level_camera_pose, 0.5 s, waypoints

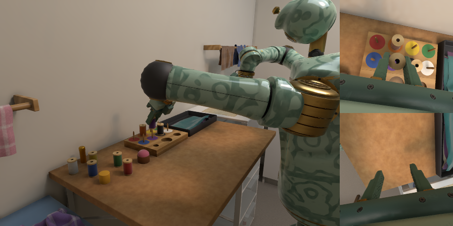R 311 236 988, -11 99 8, -79 -14 60, 55. L -76 271 879, -46 81 36, 62 0 79, 29. Base. Camera 1238, 0 26 96, 100 1 0
R578559497489599508421486560055 L481568470454581536562500579029 B500500500

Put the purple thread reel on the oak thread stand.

R578559497488599508421486560055 L481570470454581536562500579001
